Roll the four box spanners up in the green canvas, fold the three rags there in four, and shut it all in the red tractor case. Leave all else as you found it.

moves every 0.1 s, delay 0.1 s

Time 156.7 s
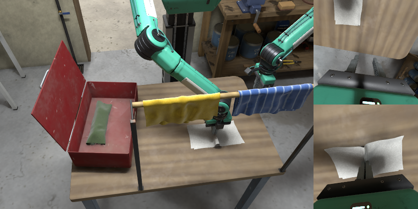C550 R568769430501600500599499514002e496660458 L618737466500600500486500599044e684636513

R497482501
R497480502
R497478501
R497477501
R496477502501500501500
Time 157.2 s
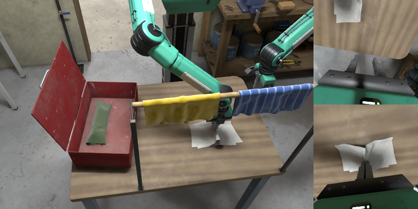C550 R567760430501600500599499514002e493653456 L618737466500600500486500599044e684636513

R495477502
R495476501500500500500
R495476501
R496477501
R497481502
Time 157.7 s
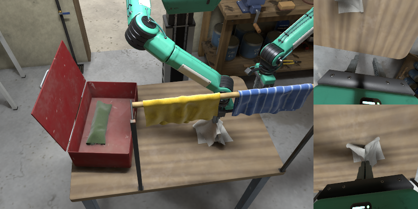C550 R566749430500600501599500514002e488645454 L618737466500600500486500599044e684636513

R497484501
R497490501
R498494501
hold
hold
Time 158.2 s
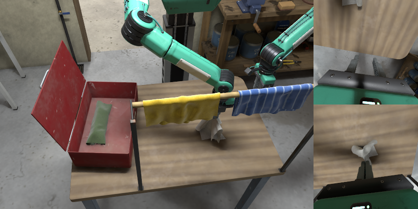C550 R565741430500600501599500514002e486641454 L618737466500600500486500599044e684636513

hold
hold
hold
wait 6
R499500502
R499501504
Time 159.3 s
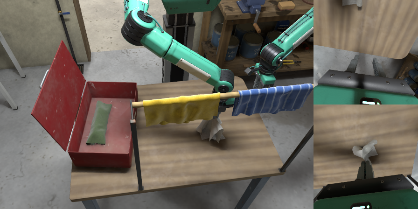C550 R565741430500600501599500514002e486641454 L618737466500600500486500599044e684636513

R499503508e504501500
R499505510e505501500
R499506512
R499507514
R499508515
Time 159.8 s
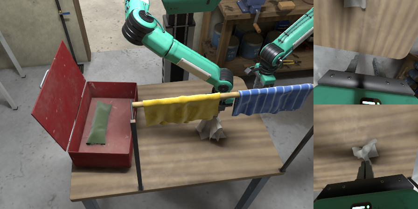C550 R565743434500600501599500514002e487640454 L618737466500600500486500599044e684637513

R499509515
R499509515
R499509515
R499510515
R499511515
